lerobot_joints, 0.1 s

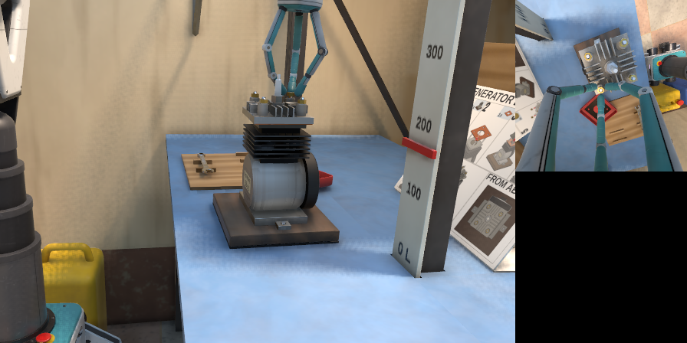R joints 120 30 -118 73 -66 87 79, 619 -158 1016, -4 -6 -100, -72 69 -1, 18, tips 0 -15 199, 13 8 199, -14 8 199. Torso joints 312. Camera 443 -1052 1121, 13 95 -29, 99 -12 5
{"j1.pos": 119.6, "j2.pos": 30.4, "j3.pos": -118.5, "j4.pos": 72.7, "j5.pos": -66.0, "j6.pos": 87.3, "j7.pos": 79.2, "grip.pos": 10, "thumb_x.pos": 0.0, "thumb_y.pos": -15.3, "thumb_z.pos": 199.5, "index_x.pos": 13.3, "index_y.pos": 7.7, "index_z.pos": 199.2, "middle_x.pos": -13.6, "middle_y.pos": 7.5, "middle_z.pos": 199.5, "t1.pos": 312.3}

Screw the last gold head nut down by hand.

{"j1.pos": 117.8, "j2.pos": 30.9, "j3.pos": -115.2, "j4.pos": 72.6, "j5.pos": -68.4, "j6.pos": 88.8, "j7.pos": 40.9, "grip.pos": 10, "thumb_x.pos": 0.0, "thumb_y.pos": -15.5, "thumb_z.pos": 199.5, "index_x.pos": 13.1, "index_y.pos": 7.5, "index_z.pos": 199.2, "middle_x.pos": -13.7, "middle_y.pos": 8.2, "middle_z.pos": 199.5, "t1.pos": 312.8}
